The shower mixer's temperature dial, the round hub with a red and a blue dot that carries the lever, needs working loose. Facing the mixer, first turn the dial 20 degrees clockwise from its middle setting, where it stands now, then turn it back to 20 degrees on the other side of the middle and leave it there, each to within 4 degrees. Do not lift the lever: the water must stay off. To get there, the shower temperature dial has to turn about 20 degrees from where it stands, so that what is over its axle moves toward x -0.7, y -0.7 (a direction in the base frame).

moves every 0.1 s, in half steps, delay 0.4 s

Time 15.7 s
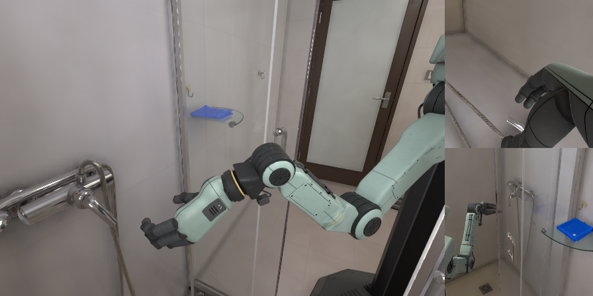C521 R470578350422533554459539417064t519514649i527598650m505598650r484598645e590592368

hold
hold
hold
hold
hold
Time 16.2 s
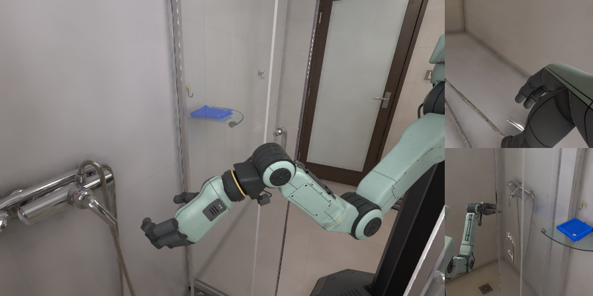C521 R470578350423533554459539418064t519514649i527598650m505598650r484598645e590592368

hold
hold
hold
hold
hold
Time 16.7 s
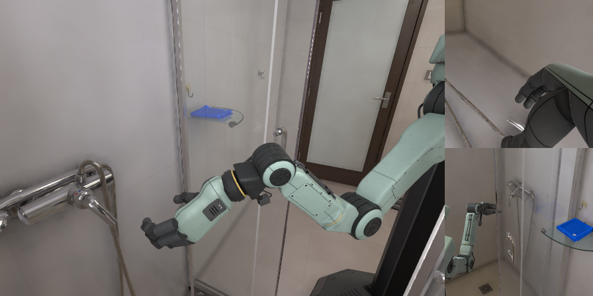C521 R470578350423533554459539418064t519514649i527598650m505598650r484598645e590592368

done
